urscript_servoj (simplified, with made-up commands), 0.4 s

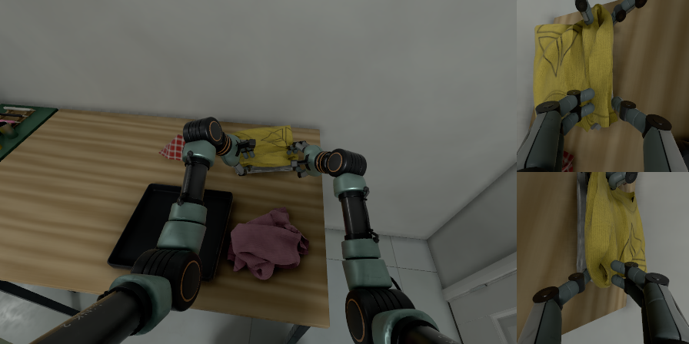R joints 22 -4 85 23 -61 -20, 692 -116 869, 69 40 -60, 62 10 78, 25, tips 0 -23 146, 12 19 147, -12 20 147. L joints 35 -14 73 11 -82 2, 674 30 873, 39 -42 -82, -90 -2 -42, 23, tips 0 21 146, 12 -20 146, -12 -19 146. Torso joints 683. Base. Head 0 49. Camera 133 -1 1442, 66 0 -75, 0 -100 0
right: servoj([0.3830, -0.0729, 1.4867, 0.4018, -1.0628, -0.3451])
right: rq_move(204)
right: set_thumb([0.000, -0.023, 0.146])
right: set_index([0.012, 0.019, 0.147])
right: set_middle([-0.012, 0.020, 0.147])
left: servoj([0.6063, -0.2479, 1.2784, 0.1930, -1.4231, 0.0341])
left: rq_move(208)
left: set_thumb([0.000, 0.021, 0.146])
left: set_index([0.012, -0.020, 0.146])
left: set_middle([-0.012, -0.019, 0.146])
set_torso([0.683])
set_base([0.000, 0.000, 0.0000])
set_head([-0.0014, 0.8513])

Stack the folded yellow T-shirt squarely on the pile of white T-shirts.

right: servoj([0.3447, -0.0616, 1.5816, 0.3911, -1.1639, -0.2955])
right: rq_move(199)
right: set_thumb([0.000, -0.023, 0.145])
right: set_index([0.012, 0.022, 0.147])
right: set_middle([-0.012, 0.021, 0.147])
left: servoj([0.5956, -0.2435, 1.3210, 0.2357, -1.5338, 0.0721])
left: rq_move(201)
left: set_index([0.012, -0.021, 0.146])
left: set_middle([-0.012, -0.022, 0.147])
set_base([0.000, 0.000, -0.0001])
